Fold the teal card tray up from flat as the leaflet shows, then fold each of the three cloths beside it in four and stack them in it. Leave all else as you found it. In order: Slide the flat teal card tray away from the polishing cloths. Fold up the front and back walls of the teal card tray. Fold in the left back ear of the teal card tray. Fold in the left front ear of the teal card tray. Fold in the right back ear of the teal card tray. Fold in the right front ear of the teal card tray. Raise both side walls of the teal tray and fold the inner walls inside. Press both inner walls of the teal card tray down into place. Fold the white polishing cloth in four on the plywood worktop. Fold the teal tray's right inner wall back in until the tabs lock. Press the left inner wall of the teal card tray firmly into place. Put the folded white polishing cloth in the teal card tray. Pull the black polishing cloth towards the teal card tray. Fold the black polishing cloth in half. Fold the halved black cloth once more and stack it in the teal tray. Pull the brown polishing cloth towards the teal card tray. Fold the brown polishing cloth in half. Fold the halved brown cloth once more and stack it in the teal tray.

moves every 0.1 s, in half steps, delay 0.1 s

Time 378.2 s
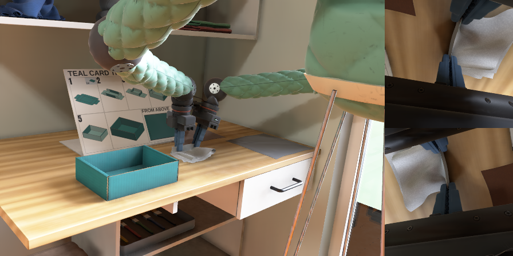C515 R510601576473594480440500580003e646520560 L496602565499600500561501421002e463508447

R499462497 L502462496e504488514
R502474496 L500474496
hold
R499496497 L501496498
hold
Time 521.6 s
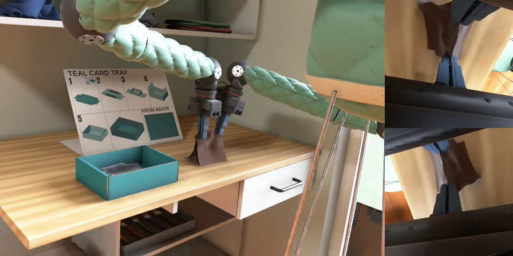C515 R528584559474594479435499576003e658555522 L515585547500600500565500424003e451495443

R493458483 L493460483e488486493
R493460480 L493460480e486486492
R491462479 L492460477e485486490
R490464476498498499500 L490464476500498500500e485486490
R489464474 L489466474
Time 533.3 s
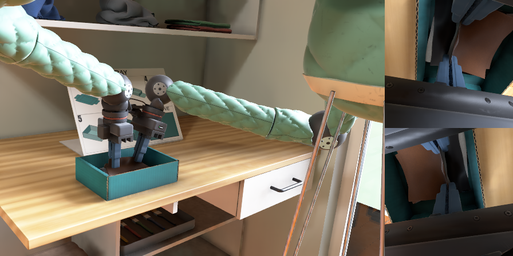C515 R466596510475594477432500574003e606563516 L453597498501600500568500426003e418491387

R501502503
hold
hold
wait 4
L499496497
hold
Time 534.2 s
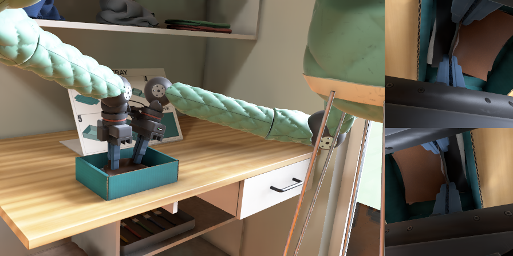C515 R466598511475594477432500574003e605563516 L452599499500600500568500426003e418492388

L501498498
hold
R503498499500500500523 L501498498499500502523
hold
hold
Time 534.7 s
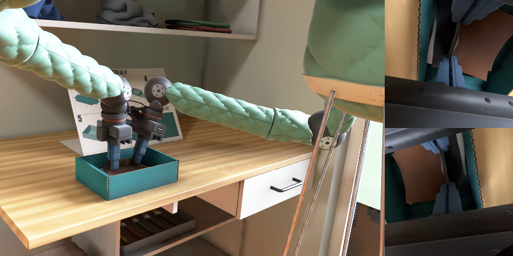C515 R466598511475594477432500574003e605563516 L452599499500600500568500426006e418492388

R501496498
R500496500 L502496501
R495492504 L497492505
R493486510 L493486510
R493476510 L491476509
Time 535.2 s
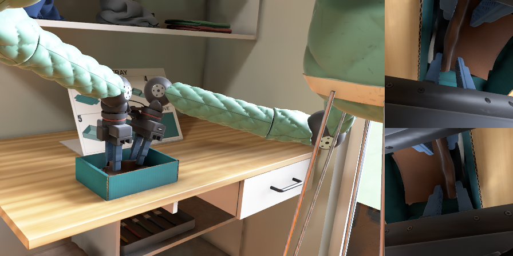C515 R465597511475594477432500574026e605563516 L452598499500600500568500426026e419491388

R494466506 L494466506
R499448502e477494506 L499450502e494476503
R502438496 L504438497e490470501
R503456495 L505454496
L504482497
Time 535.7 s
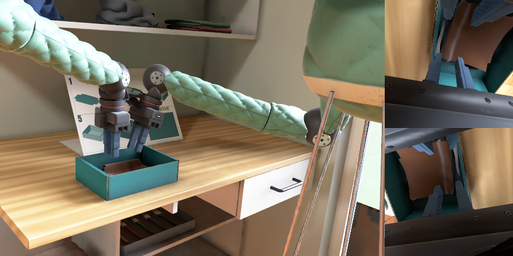C515 R464586513475594477432499574026e602561518 L450587501500600500568500427026e416485388

R502498501
hold
hold
hold
R502496496
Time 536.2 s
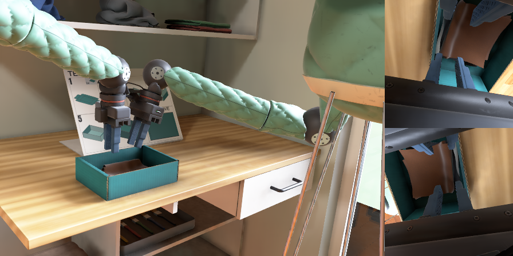C515 R464586513475594477432500574026e601561518 L450586501500600500568500427026e416485388

hold
hold
hold
R505488496500500500504 L506488494500500500504
R507478490500500500511 L510476490500500500512
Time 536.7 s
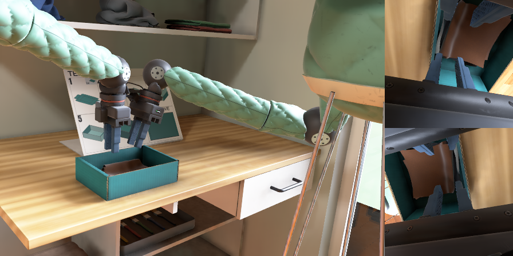C515 R464585512475594477432500574026e601561518 L451586500500600500568500426026e416485388

R512468486 L514462487
R516462484501500498514 L517456482500500500524
R522456485505500496500 L515450472
R525454486507500492511 L510450465500500500535
R534458491511500488500 L498456458e488474468
